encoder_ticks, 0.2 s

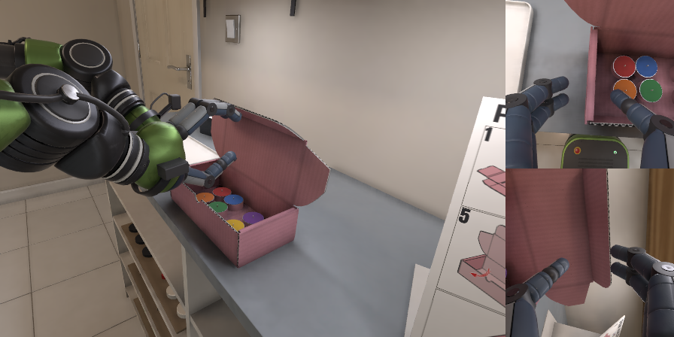R joints -37 -19 99 -37 -38 48, 502 -34 170, 99 17 3, -3 0 100, 50, tips 0 -34 146, 12 33 146, -12 33 146. L joints -7 -13 96 47 -54 66, 492 112 59, 57 -1 -82, -1 -100 1, 49, tips 0 34 146, 12 -33 147, -12 -33 147. Torso joints 823. Base. Camera 277 -385 313, 56 71 -42, 80 -60 5
1626,1837,3174,1629,1618,2595,50,0,-34,146,12,33,146,-12,33,146,1965,1896,3145,2579,1431,2794,49,0,34,146,12,-33,147,-12,-33,147,823,0,0,2048

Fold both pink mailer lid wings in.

1631,1836,3177,1646,1618,2583,50,0,-34,146,12,33,147,-12,33,146,1957,1872,3230,2543,1406,2858,49,0,35,146,12,-32,146,-12,-33,147,823,0,0,2048
